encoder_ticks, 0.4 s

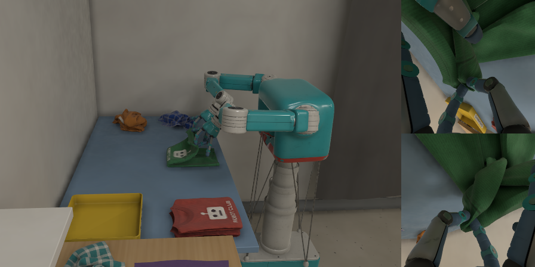R joints 86 40 -76 124 50 -93 81, 460 -82 114, 62 1 -79, 74 34 58, 1, tips 0 -5 122, 97 0 107, 0 9 123, -98 0 106. L joints 94 39 -83 121 -127 88 -54, 463 72 112, 61 1 -79, -74 -34 -58, 1, tips 0 5 122, 99 0 106, 0 -9 123, -98 0 106. Torso joints 354. Base. Camera 607 1560 786, -10 -92 -38, -100 9 4
3027,2501,1183,3454,2613,985,2967,1,0,-5,122,97,0,107,0,9,123,-98,0,106,3112,2487,1099,3427,605,3055,1429,1,0,5,122,99,0,106,0,-9,123,-98,0,106,354,0,0,2048

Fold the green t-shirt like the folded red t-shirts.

2990,2463,1099,3518,2441,926,3062,0,0,-3,120,98,0,106,0,1,119,-98,0,106,3078,2441,1021,3492,440,3124,1545,0,0,2,120,100,0,104,0,-1,119,-98,0,106,354,0,0,2048
